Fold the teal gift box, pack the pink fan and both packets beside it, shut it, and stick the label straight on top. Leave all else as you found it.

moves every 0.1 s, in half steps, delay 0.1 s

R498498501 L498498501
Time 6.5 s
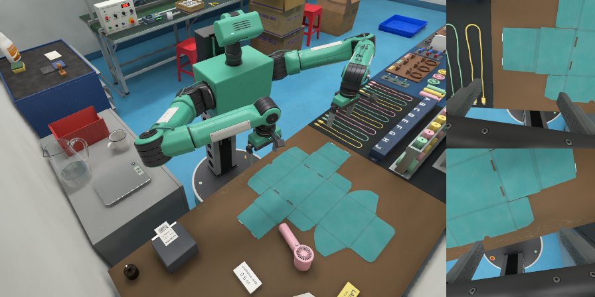C546 R530688415500600501416500445110e440645392 L616688465500600500417500445110e657646547

B498495504
B494483513
B490468525
B487457532
B487455533
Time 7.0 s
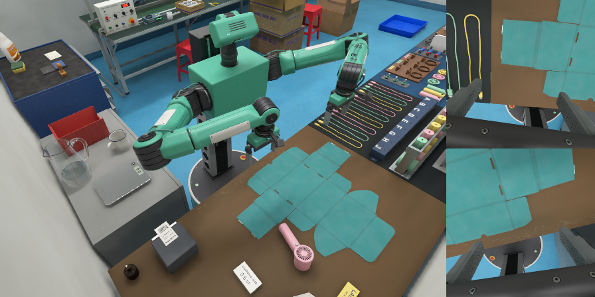C546 R528688415499600501419500441110e439645388 L611688469500600500419500441110e650646551

B489462528
B493477518
hold
hold
hold
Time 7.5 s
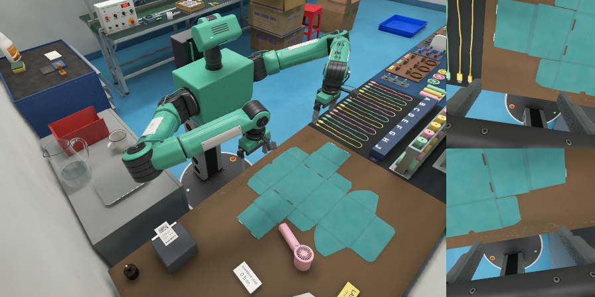C546 R522688412500600501424500435110e436645378 L601688472500600500424500435110e632646558

hold
hold
hold
hold
hold
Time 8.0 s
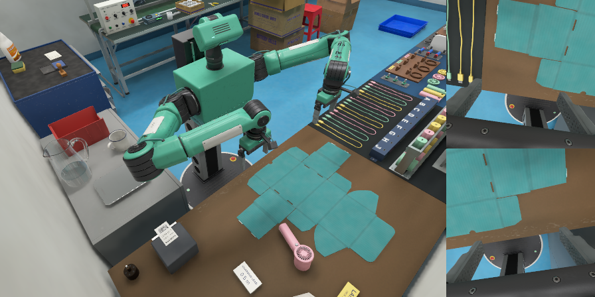C546 R522688412500600501424500435110e436645379 L601688472500600500424500435110e633646558

R529524475500500500496 L508524463498500501496
R558548447500500497492 L516548421498500501492
R574562431 L521564400500500503500
R574560431502500496496e550530495 L521562400497500502496e497522419
R573558437e551528496 L520558406e493522420
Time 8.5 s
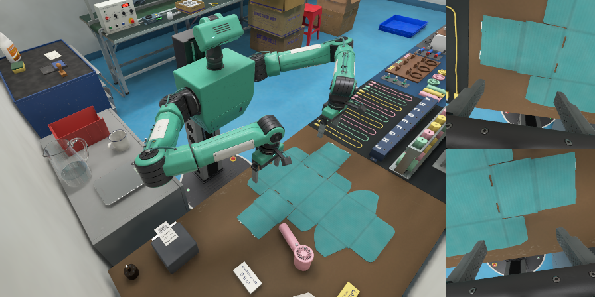C546 R534698401500600502424502435098e442650377 L605698456498600500424499435098e633649547

R571556438499500496496e555530498 L519558409496500501496e490524419
R573560437499500496500e559534501 L520560406497500502500
R574560434499500496497 L520560403497500502497
R571562438500500497500 L521562407497500502500
R565562443500500497500 L519564416496500501500
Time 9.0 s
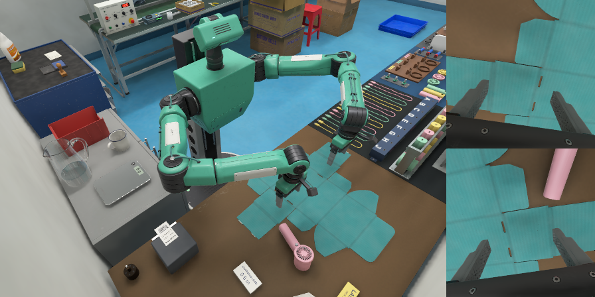C546 R554714384503600503424504436091e457658377 L611714431496600498424496436091e630656525

R553568453499500496500 L519568433
R538568464 L517568451497500500500e482538449
R520544479 L512544475
hold
R500498503
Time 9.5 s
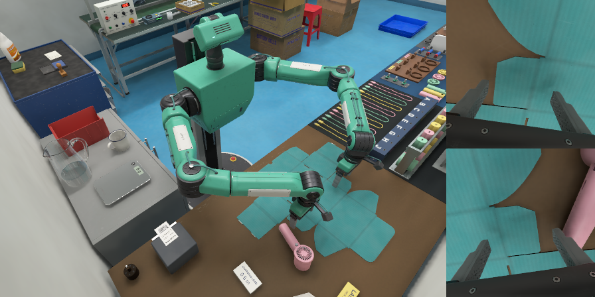C546 R564729374504600504424506436091e468667379 L615729417495600497424494436091e625665511

hold
hold
hold
R504514509 L500512503500498500500
R508530519 L499524506
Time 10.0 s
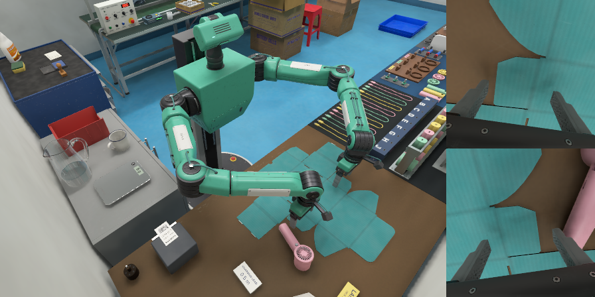C546 R564729374505600504424506436091e468667379 L615729417495600496424494436091e626665512

R509534516500498500500 L498530504500498500500
R506528508 L496526501
R501518504 L494518499
R501510504 L494512499
R507506507 L489512495
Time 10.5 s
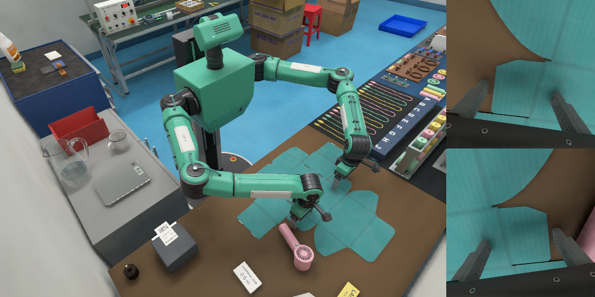C546 R566736377504600503424505435091e470671379 L615735418496600496425495435091e626668511

R509506513 L481510494
R496506529503500498497 L470510509498500504497
R476506546503500498497 L456508528e512504524
R461506556 L446508545e516502533
R456506560 L445508550e516504537
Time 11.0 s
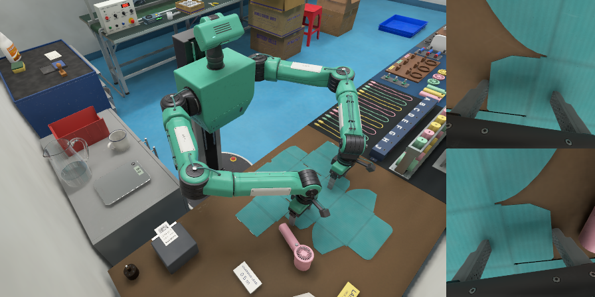C546 R564736382503600502425504434090e469670379 L611735420499600497423497436090e626667512

R458506559 L445508550e513508530
R463504555505502497500 L449506545e512510528
R477492540510502490500 L463496531493498515500e513508532
R493478525517502486500 L476482512488498521500
R505466514523502477500 L484468499479498526500
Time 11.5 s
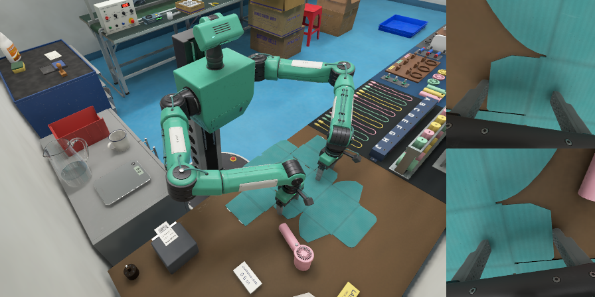C546 R555735392507600504424508435090e460670377 L602734431494600494424492436090e630666521

R508460511527500472493 L487458492475498530493
R510460515529498468500 L487460492472498534500
R513464518529498465483 L483464490471500535481
R513476518529498465500e457534498 L482474488471500535500
R518490522530498467484e468538500 L476488483472500534483
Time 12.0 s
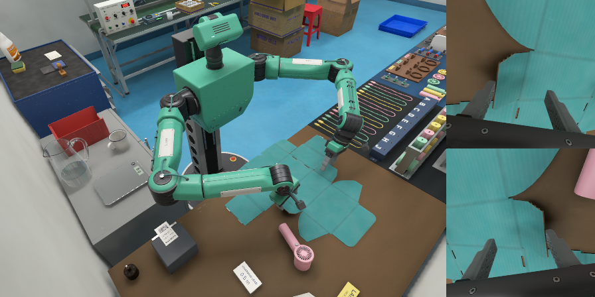C546 R555724392529593524429538440072e446673375 L602724431472592475430462440072e634670535

R520502522525498473500 L476502483476500529500
R527514528519498482492 L468514476482502523493
R539520539514498488500 L456518465
R549528546 L446526457e493520461
R551542549 L442542452e491518455
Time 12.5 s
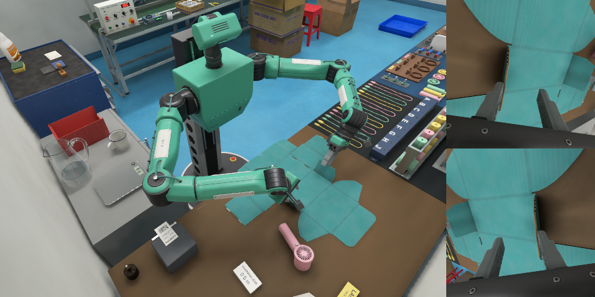C546 R559718395542584534437555445049e442677375 L598717428459584463436445446049e635675539

R545558544 L449558458
R542546532 L459552463
R525520529 L465518478
R515518526 L470518489
R511522516 L480524492
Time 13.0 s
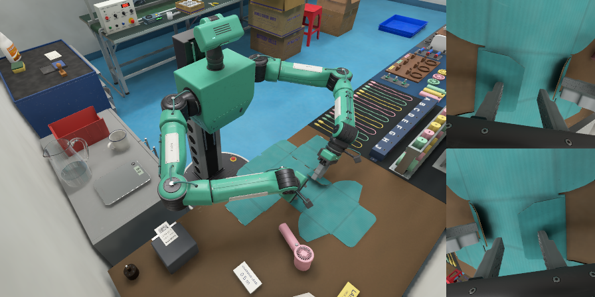C546 R569728404543583537437556446050e452682376 L587727419457582463438443446050e633678529

R507518507 L493518493
R502506503 L496508498
R492486496 L507486507
R480464485 L520466518
R462456470 L534458532e510484535
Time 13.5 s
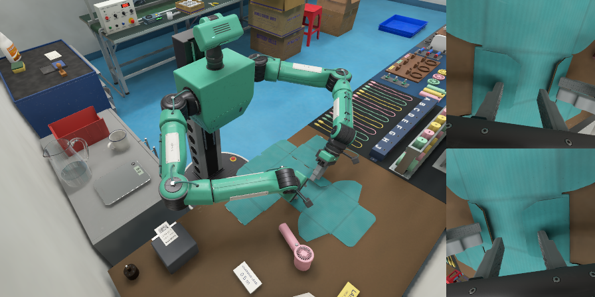C546 R569728404543583537437557446050e452682376 L588727419457582463438443446050e632679529

R451464468498500501507 L540464543500500497507e510480539
R447464481489500512500 L530464547511500488500e507462524
R450460501477500526500e500440497 L511462548523500474519
R447466532470502533500e520426501 L490470546529500465500
R440480561466502536496e527432503 L480492545533500463520
